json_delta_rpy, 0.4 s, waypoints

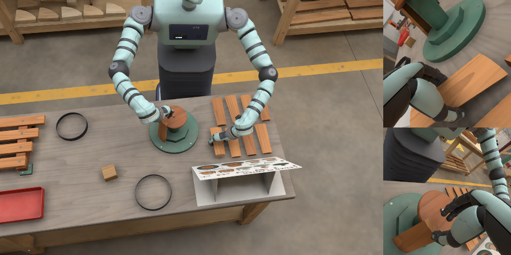R 544 -120 1025, 0 -3 -100, -67 75 -2, 29, tips 13 18 104, 18 60 105, 3 60 105. L 580 142 836, 0 0 -100, -11 99 0, 43, tips 12 -10 105, 17 -67 106, 3 -65 105. Base. Camera 1271 -78 2381, -45 5 -89, 3 100 4

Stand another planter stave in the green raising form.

{"right": {"position": {"x": 0.1, "y": 0.0, "z": -0.1}, "thumb": {"thumb_x": -0.2, "thumb_y": -0.1, "thumb_z": 0.0}, "index": {"index_x": 0.0, "index_y": 0.1, "index_z": 0.0}, "middle": {"middle_x": 0.0, "middle_y": 0.1, "middle_z": 0.0}}, "left": {"position": {"x": 0.0, "y": 0.4, "z": 0.3}, "grip": 0.78, "thumb": {"thumb_x": 0.0, "thumb_y": 9.4, "thumb_z": 0.0}, "index": {"index_x": 0.0, "index_y": -9.5, "index_z": 0.0}, "middle": {"middle_x": 0.0, "middle_y": -11.5, "middle_z": 0.0}}, "base": {"forward": -0.1, "left": 0.1, "turn_left": 0.0}}
